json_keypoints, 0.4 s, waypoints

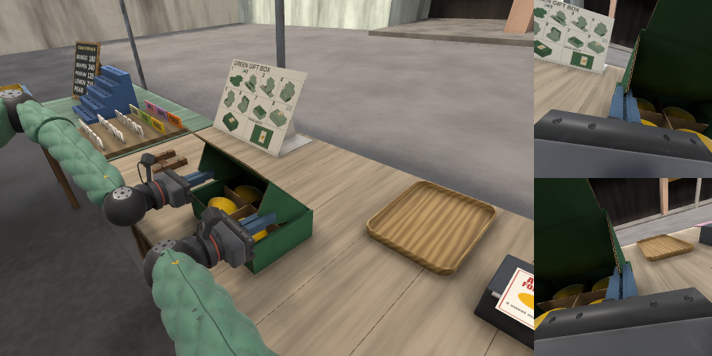R 796 -105 118, 100 -3 -5, -3 -100 -3, 3. L 796 135 116, 100 2 -5, 2 -100 3, 3. Base. Camera 504 -481 513, 52 66 -53, 76 -64 -5
{"right": {"points": [676.4, -101.8, 124.2, 796.5, -93.8, 118.8, 795.9, -116.4, 118.2]}, "left": {"points": [676.4, 133.0, 122.2, 796.4, 124.1, 116.7, 796.0, 146.7, 116.1]}, "base": [0.0, 0.0, 0.000]}

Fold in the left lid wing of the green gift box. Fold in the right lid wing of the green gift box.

{"right": {"points": [677.5, -102.2, 122.6, 797.6, -93.7, 116.0, 796.9, -116.8, 115.4]}, "left": {"points": [677.2, 133.1, 122.5, 797.5, 112.8, 116.4, 796.4, 158.4, 115.4]}, "base": [-0.2, 0.0, 0.000]}
